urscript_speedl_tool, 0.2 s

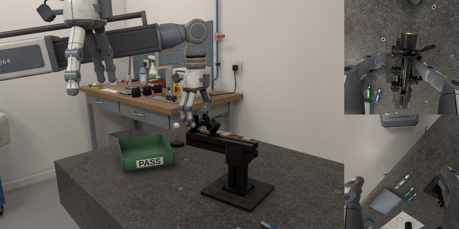R -144 53 501, 0 100 0, 12 0 99, 126, tips 0 -75 146, 12 74 147, -12 74 147. L 63 212 796, 0 100 0, 66 0 76, 48, tips 0 33 145, 12 -33 146, -12 -33 146. Camera 404, -1 24 97, 100 4 0

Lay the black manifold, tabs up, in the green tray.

speedl(in_tool([0.000, 0.000, 0.000, 0.00, 0.00, 0.00]), a=5) # right
rq_move(0) # right
set_thumb([0.000, 0.000, 0.000]) # right
set_index([0.000, 0.000, 0.000]) # right
set_middle([0.000, 0.000, 0.000]) # right
speedl(in_tool([0.002, 0.001, 0.000, 0.00, 0.00, 0.00]), a=5) # left
rq_move(150) # left
set_thumb([0.000, 0.000, 0.000]) # left
set_index([0.000, 0.000, 0.000]) # left
set_middle([0.000, 0.000, 0.000]) # left
